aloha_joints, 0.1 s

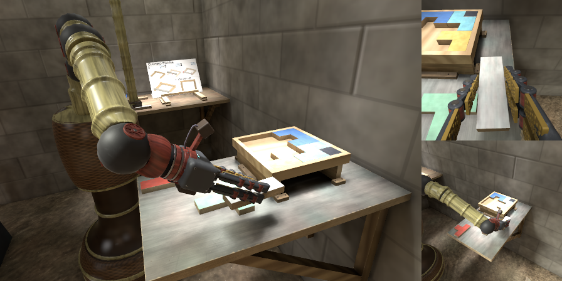R joints -2 55 36 27 64 70 68, 852 259 111, 8 85 -53, 100 -10 1, 43. Torso joints 184. Camera 1201 -8 411, -82 41 -40, 47 88 -6
[-0.030, 0.959, 0.624, 0.469, 1.115, 1.220, 1.195, 0.33, 0.184]

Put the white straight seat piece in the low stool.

[-0.071, 0.768, 0.732, 0.594, 1.141, 1.168, 1.180, 0.25, 0.183]
